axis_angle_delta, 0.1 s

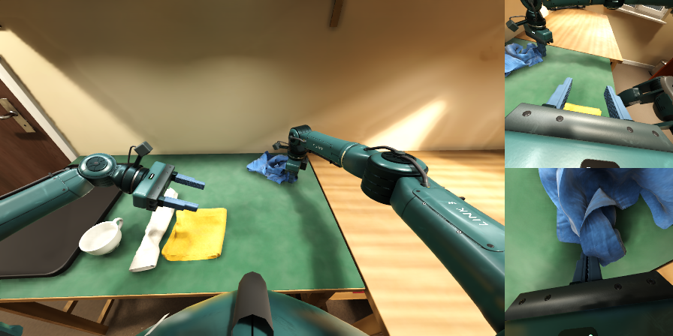R 633 -161 814, 2 0 -100, 91 -41 2, 2. L 402 139 980, -1 -92 -39, -100 1 -1, 60. Base. Head 0 40. Camera 114 0 1310, 77 0 -64, 0 -100 0

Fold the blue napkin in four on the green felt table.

right position: -0.5 0.0 1.2; rotation: 0.57 -0.67 0.47 1.2; gripper: 0.2
left position: 0.0 0.0 0.0
base: 0.0 0.0 0.0
